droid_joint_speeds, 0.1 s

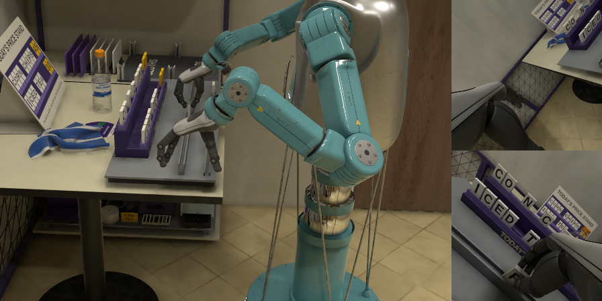R joints 52 40 -73 116 20 -71 63, 472 -123 860, 5 1 -100, 98 20 5, 12, tips 15 34 124, 24 60 126, 7 61 125. L joints -24 39 54 134 63 -87 -1, 304 464 974, 0 0 -100, -100 0 0, 96, tips 15 12 123, 21 -106 124, 4 -106 125. Torso joints 324. Base. Camera 1 1589 1599, 18 -87 -45, -97 -22 4

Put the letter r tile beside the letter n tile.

[-0.02, 0.00, 0.00, -0.02, -0.02, 0.03, 0.00, 0.96, 0.000, 0.016, -0.001, 0.000, -0.016, 0.002, 0.000, -0.013, 0.000, 0.00, 0.00, 0.00, 0.00, 0.00, 0.00, 0.00, 0.00, 0.000, 0.000, 0.000, 0.000, 0.000, 0.000, 0.000, 0.000, 0.000, 0.000, 0.000, 0.000, 0.00]
